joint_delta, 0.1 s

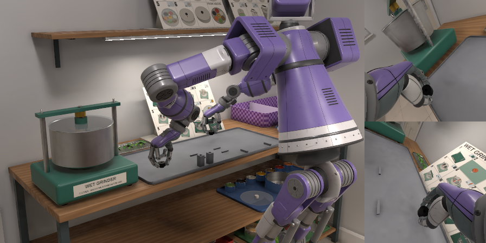R joints 84 27 -92 69 80 -33 -12, 567 -42 60, 0 0 -100, 60 80 0, 24, tips 14 26 124, 24 65 126, 6 66 125, -10 40 63. L joints 59 75 -84 125 28 -93 144, 302 384 66, 0 0 -100, -17 -99 0, 24, tips 15 -25 124, 24 -64 126, 6 -64 125, -10 -40 62. Torso joints 480. Base. Camera -968 1081 610, 82 -51 -26, -53 -85 0

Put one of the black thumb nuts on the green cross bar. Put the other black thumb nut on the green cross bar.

R535573514608515452491485t503518495i498488496m500492497r500500498 L545542543560542471422485t502482495i498511496m499507497r500500498 B500500500
